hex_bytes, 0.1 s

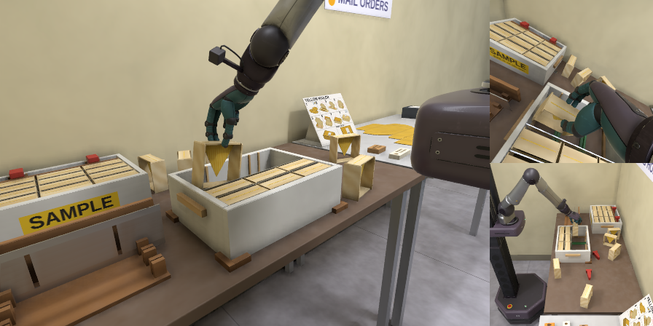R -69 149 651, -19 97 -12, -61 -2 79, 34, tips 16 21 124, 24 70 126, 7 70 125, -10 43 56, -22 42 51. Base. Camera 1145, -1 31 95, 100 5 0

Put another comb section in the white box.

7E87F78B9800800800CB0800800800800800800800800800800800800800800800800800800
